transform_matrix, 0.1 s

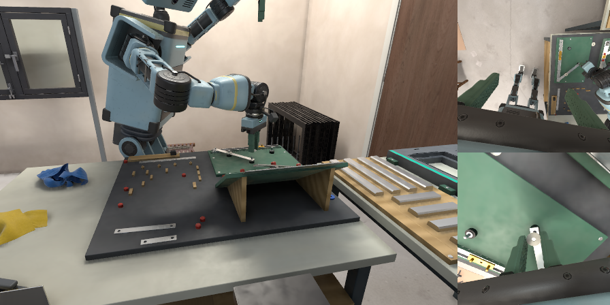R 456 -319 89, 0 0 -100, -50 -87 0, 23. L 483 16 556, 0 0 -100, 0 -100 0, 110. Base. Camera 419 -1247 445, -6 92 -38, 100 6 0
right matrix: 0.866 -0.501 0.000 0.456 -0.501 -0.866 -0.002 -0.319 0.001 0.002 -1.000 0.089; gripper: 0.023
left matrix: 1.000 0.002 0.001 0.483 0.002 -1.000 -0.002 0.016 0.001 0.002 -1.000 0.556; gripper: 0.110
base: 0.000 0.000 0.000

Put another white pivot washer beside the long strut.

right matrix: 0.866 -0.500 -0.001 0.451 -0.500 -0.866 -0.002 -0.318 0.001 0.002 -1.000 0.074; gripper: 0.000
left matrix: 1.000 0.002 0.000 0.483 0.002 -1.000 -0.002 0.016 0.000 0.002 -1.000 0.556
